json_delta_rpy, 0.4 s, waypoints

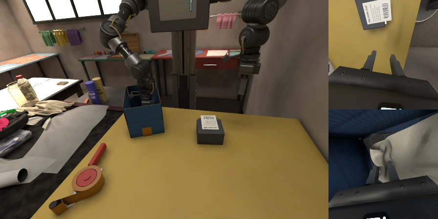R 528 -126 852, 29 -5 -96, -89 -37 -25, 25. L 507 340 1050, 0 0 -100, -97 25 0, 40. Base. Camera 1167 187 1366, -80 -25 -54, -25 97 -8

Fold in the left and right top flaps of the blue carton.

{"right": {"position": {"x": 2.7, "y": 1.1, "z": 9.7}, "rotation": {"roll": 0.5, "pitch": -1.4, "yaw": 0.0}, "grip": 0.60}, "left": {"position": {"x": -0.1, "y": -0.2, "z": 0.1}}, "base": {"forward": -0.2, "left": 0.0, "turn_left": 0.0}}
